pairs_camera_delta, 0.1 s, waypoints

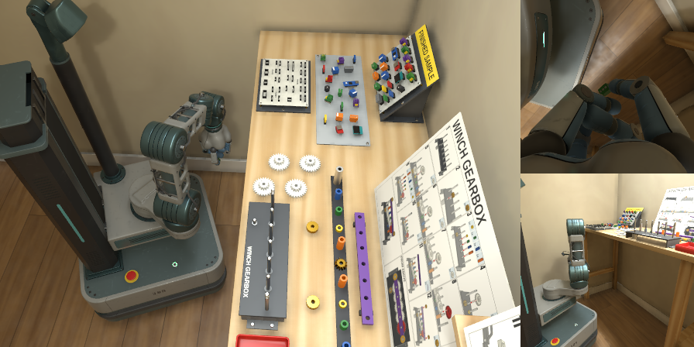R -152 -58 1591, 1 60 80, 100 5 -5, 0, tips 0 14 139, 17 0 160, 0 -20 98, -17 0 160. Base. Camera 1725, -1 -59 -81

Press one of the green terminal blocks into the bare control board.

position x=+0 y=-11 z=-15 rotation rx=+0.1 ry=+0.3 rz=-0.1 thumb thumb_x=+0 thumb_y=+4 thumb_z=-3 index index_x=-3 index_y=+0 index_z=-1 middle middle_x=+0 middle_y=-3 middle_z=-1 ring ring_x=+3 ring_y=+0 ring_z=-1 | base forward=+0 left=+0 turn_left=+0.0
